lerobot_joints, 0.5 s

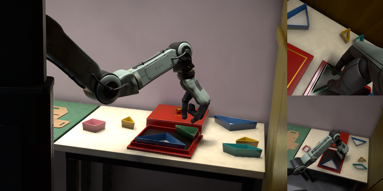R joints 57 41 70 -13 -98 57, 443 -582 90, 22 25 -94, -39 -86 -32, 5, tips 20 39 149, 21 73 150, 8 52 89, -13 49 80. Torso joints 600. Base. Camera -1173 -242 609, 96 -10 -26, -9 -100 4
{"j1.pos": 56.8, "j2.pos": 41.3, "j3.pos": 70.3, "j4.pos": -13.1, "j5.pos": -97.7, "j6.pos": 57.0, "grip.pos": 4, "thumb_x.pos": 19.5, "thumb_y.pos": 38.9, "thumb_z.pos": 148.8, "index_x.pos": 21.0, "index_y.pos": 73.2, "index_z.pos": 149.8, "middle_x.pos": 8.1, "middle_y.pos": 52.4, "middle_z.pos": 89.5, "ring_x.pos": -13.3, "ring_y.pos": 48.6, "ring_z.pos": 79.6, "t1.pos": 599.9, "forward.pos": 0.0, "left.pos": 0.0, "turn_left.pos": 0.0}

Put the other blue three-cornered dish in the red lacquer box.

{"j1.pos": 56.4, "j2.pos": 41.7, "j3.pos": 68.9, "j4.pos": -14.7, "j5.pos": -96.8, "j6.pos": 78.3, "grip.pos": 5, "thumb_x.pos": 19.4, "thumb_y.pos": 38.4, "thumb_z.pos": 148.0, "index_x.pos": 20.6, "index_y.pos": 73.5, "index_z.pos": 149.8, "middle_x.pos": 8.0, "middle_y.pos": 52.4, "middle_z.pos": 89.3, "ring_x.pos": -13.3, "ring_y.pos": 48.6, "ring_z.pos": 79.8, "t1.pos": 599.9, "forward.pos": 0.0, "left.pos": 0.0, "turn_left.pos": 0.0}
